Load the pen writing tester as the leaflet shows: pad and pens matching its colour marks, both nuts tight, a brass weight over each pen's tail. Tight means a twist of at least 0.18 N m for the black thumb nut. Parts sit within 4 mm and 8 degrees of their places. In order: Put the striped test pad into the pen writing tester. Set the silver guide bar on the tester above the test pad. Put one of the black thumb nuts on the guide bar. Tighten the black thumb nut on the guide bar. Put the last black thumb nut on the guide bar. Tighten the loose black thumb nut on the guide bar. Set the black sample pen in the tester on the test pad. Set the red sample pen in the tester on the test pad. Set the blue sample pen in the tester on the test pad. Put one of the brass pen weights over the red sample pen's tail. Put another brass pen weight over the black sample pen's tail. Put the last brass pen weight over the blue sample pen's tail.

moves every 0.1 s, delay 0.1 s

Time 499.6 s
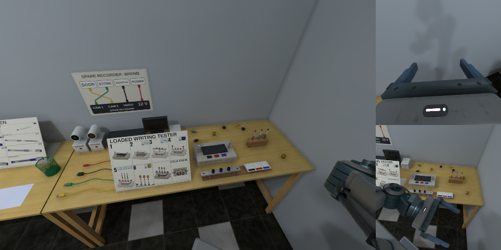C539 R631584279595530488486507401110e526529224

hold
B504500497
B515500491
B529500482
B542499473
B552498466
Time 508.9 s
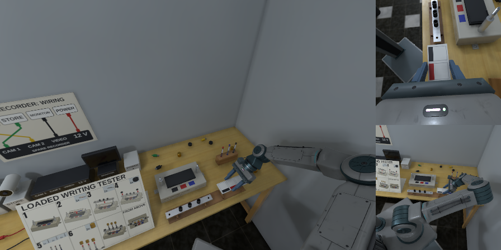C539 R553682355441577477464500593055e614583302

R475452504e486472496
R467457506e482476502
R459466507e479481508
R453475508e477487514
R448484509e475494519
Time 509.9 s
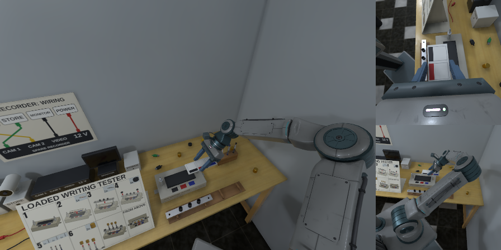C539 R506657364441577476463500593055e588573318

R455527509
R462536507
R474543505
R485546503
R494540502e495528513
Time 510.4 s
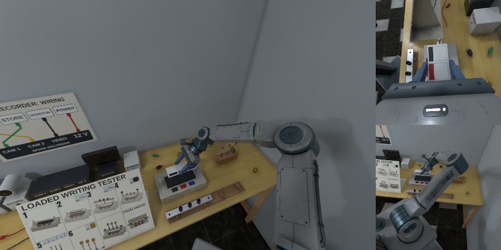C539 R486675368441577476463500593055e575586330

R498530500
R501516500
hold
hold
hold
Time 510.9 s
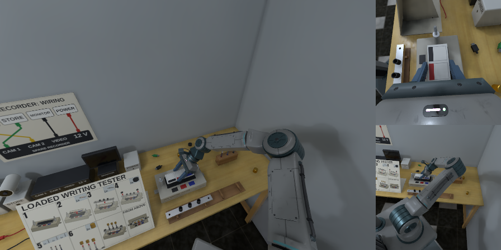C539 R485686368441577477463500593055e574592333

R500504500
R500508500
R501510500
R501509500
R500507500
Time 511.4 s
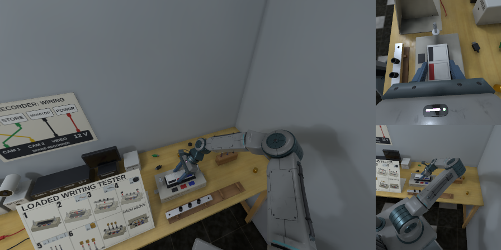C539 R485690368441577477463500593055e574595334

R500506500
hold
hold
hold
R501501500500499500514
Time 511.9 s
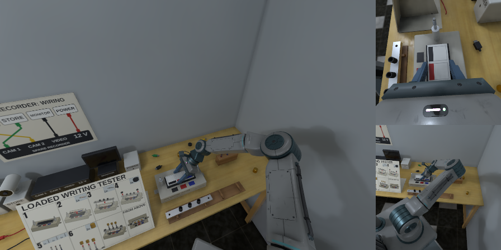C539 R485691368440577477463500593055e574596334

R501501501500500500513
hold
R500500500501500499500
R500498499
R500489500500500500500
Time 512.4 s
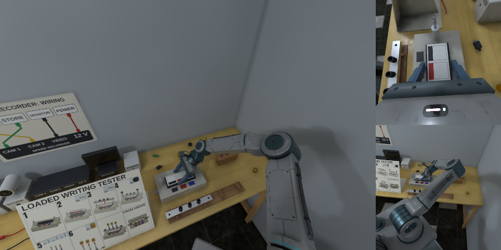C539 R486691368441577477463500593068e574596334

R500480500499502501500
R502478497499508502500
R504481492499513504500
R509485484499516505500
R514488476499517505500
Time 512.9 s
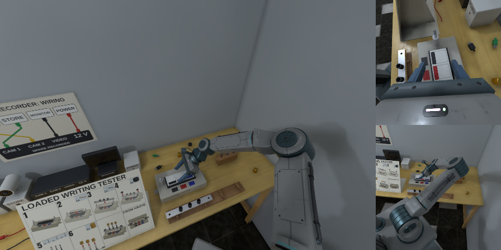C539 R487682365434574487480499598068e582587328

R520491467499517505500
R524494460499517505500
R526498457499516505500
R526501458500515505500
R523503462500515505500
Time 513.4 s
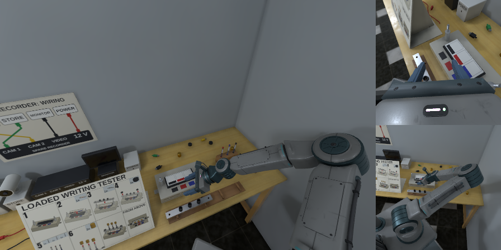C539 R501679341426567511515500599068e603582312

R520506468501516505500
R514509478501517505500
R509510488501515505500e521527489
R502513497500510503500e510524500
R497515501500505501500e502521507
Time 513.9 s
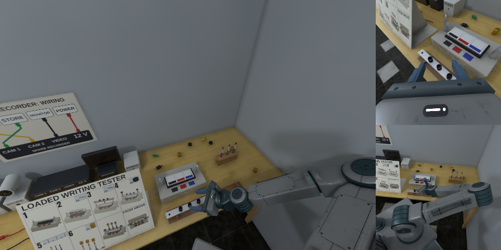C539 R506684333426561530538500592068e617594304

R497511502e498512507
hold
hold
hold
R498503501500500500470
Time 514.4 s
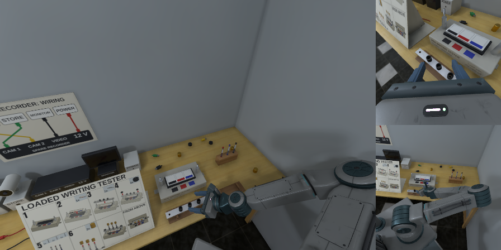C539 R505687333427561531539500592067e617597305

R496506501
R495507501
R495507501
R495508501
R496509502500501500500
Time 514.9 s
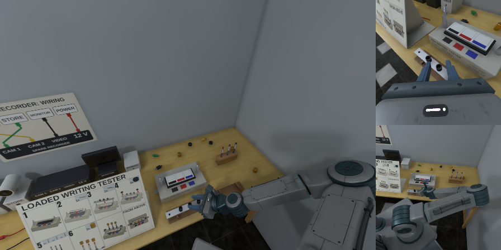C539 R503691334427561531539500592038e615601309

R497511502
R497513501
R497513501
R498513501
R499508501
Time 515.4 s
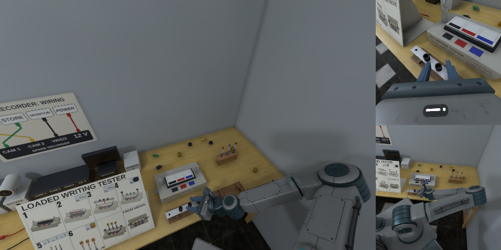C539 R501698335427561532540500592038e614609311

hold
hold
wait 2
R500500500500500500462
hold
hold
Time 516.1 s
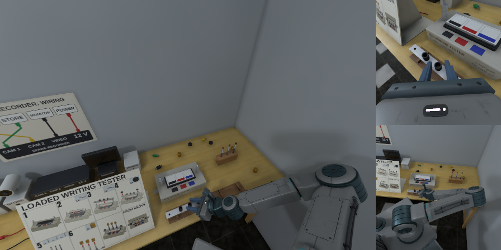C539 R501698335427561532540500592019e614609312

hold
R500493500
R500481500
R499466500
R499454502
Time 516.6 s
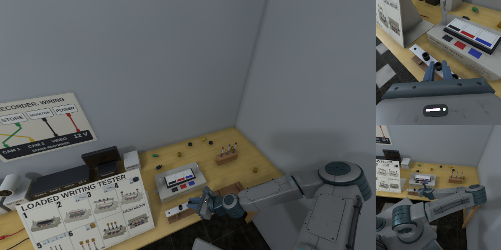C539 R501687335427561532540500592019e613601310

R498449506
R495449512
R491454521
R487462532
R484474540
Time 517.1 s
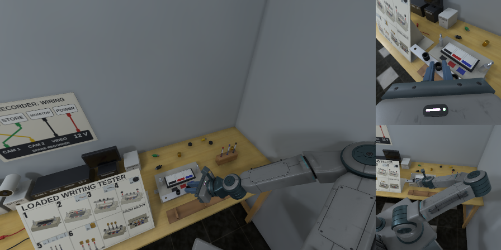C539 R497663347427561532540500592019e606575305

R482488546
R482499548
R483507547
R488513536
R494518519
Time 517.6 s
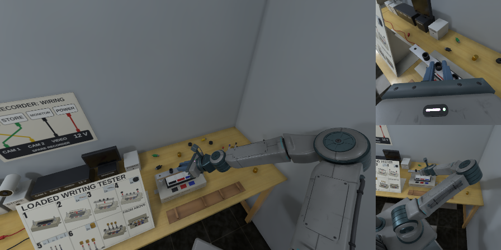C539 R489665369427561532540500592019e594578316

R499517506
hold
hold
hold
hold
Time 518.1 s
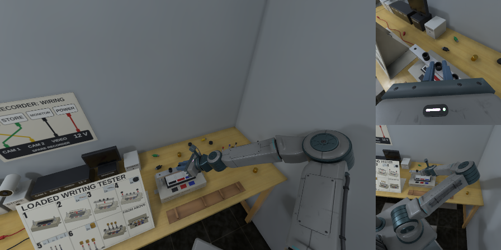C539 R488669370427561532540500592019e594582319

R500502499
R500504499
R500505499
R501506500
R501507500
R500508500
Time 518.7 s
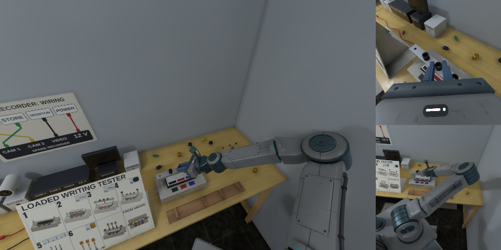C539 R489673370427561532540500592019e594585320

R500509499
R500509499
R500509500
R500509500
R501505500
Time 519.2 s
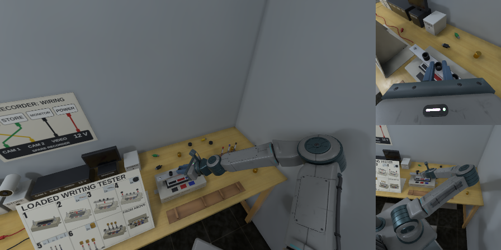C539 R488678370427561532540500592019e595590322

hold
hold
hold
R500500499500500500524
hold
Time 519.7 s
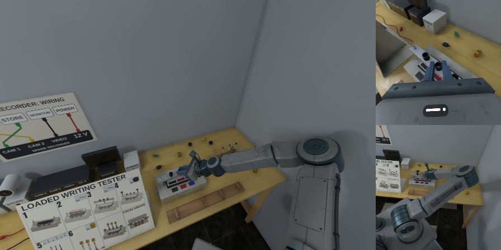C539 R488678370427561532540500592043e595590322

R500500500
hold
R500494500
R500484500
R501480501500504501500
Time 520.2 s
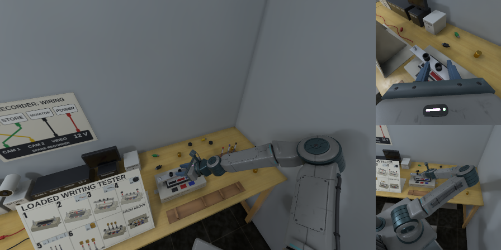C539 R488675370427561532540500592043e595587321

R503486505500510501500e498486495
R506491511500515501500e496489497
R509493517501517501500e497492498
R515493524501518501500e498495499
R520494531501518501500e498496499
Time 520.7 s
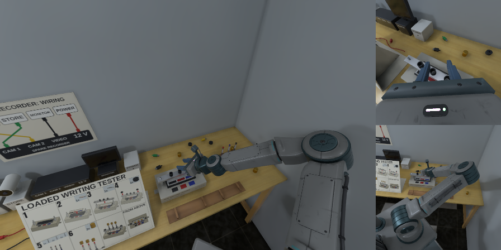C539 R494669379439559553566500575043e594582319

R524496538501518501500e498497500
R527497542501518501500e496500502
R529497545501517501500e496501503
R530498547501516501500e495502504
R530499547501515501500e493504506
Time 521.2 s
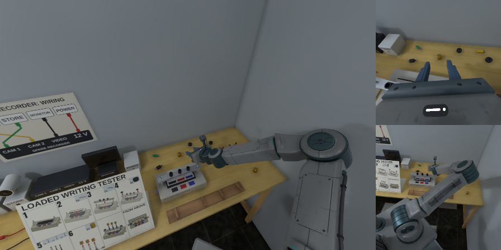C539 R508668401456557570585500553043e592582320

R531500546502515500500
R531502545502516500500
R529503544501518500500
R528505541501519500500
R525508536501518500500
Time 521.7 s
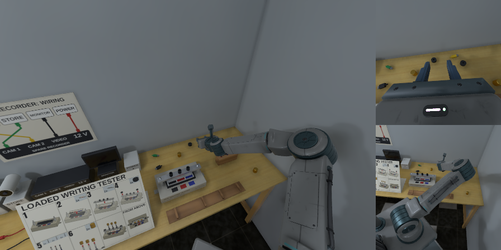C539 R525669425480554581597499524043e586585325

R523511532502518500500
R521513529502519500500
R519515525501519500500
R517517521501519500500
R514520516501518500500
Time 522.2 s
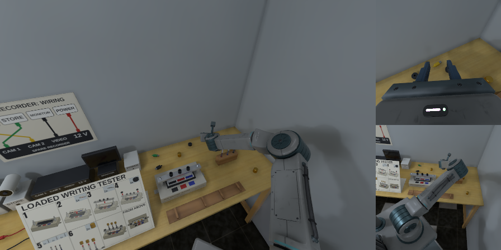C539 R537677441512552585599500487043e576595333

R512522512501518499500
R511523508502518499500
R508524505502518499500
R505524503501514499500
R503522503500507499500
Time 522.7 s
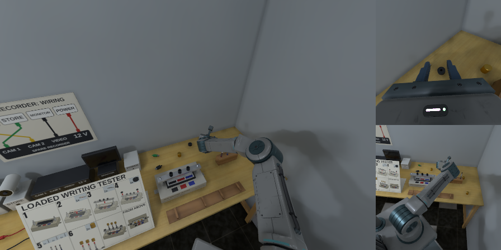C539 R542688444535549579592499460043e564610339

R503516502500503500500
hold
R499501500
hold
hold
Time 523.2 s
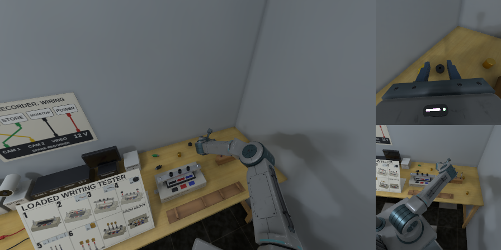C539 R542692445537549578591499458043e562614340

hold
hold
R500499500
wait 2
R499500500
hold
R500501500500500500508
R503508504
R506516507
